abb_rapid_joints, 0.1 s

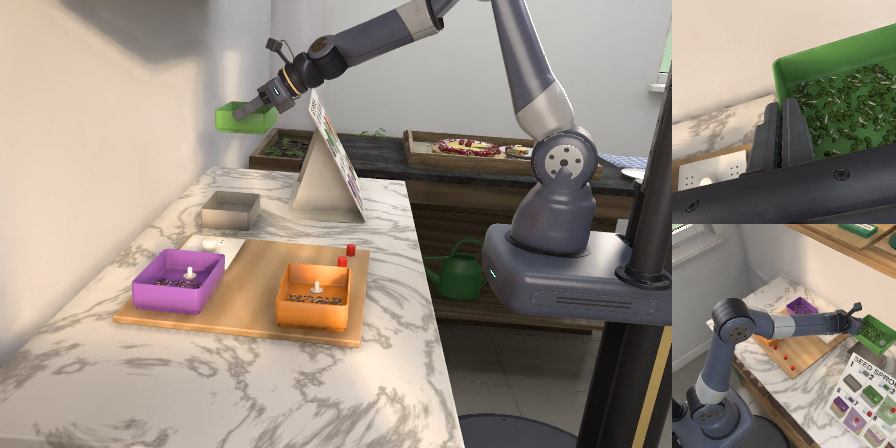R joints 17 36 80 48 15 124, 701 -143 255, 82 -3 -58, -3 -100 1, 3. Torso joints 470. Base. Camera 441 1133 466, 3 -95 -33, -100 -5 7
MoveAbsJ [16.5,35.8,79.9,48.3,15.4,123.7], vmax, fine, tool0;
g_MoveTo 2.5;
Set_torso [469.5];
Set_base [0.0,0.0,0.0];

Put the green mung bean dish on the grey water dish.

MoveAbsJ [14.5,41.3,79.1,59.8,10.9,113.5], vmax, fine, tool0;
g_MoveTo 0.0;
Set_base [0.0,0.1,0.0];
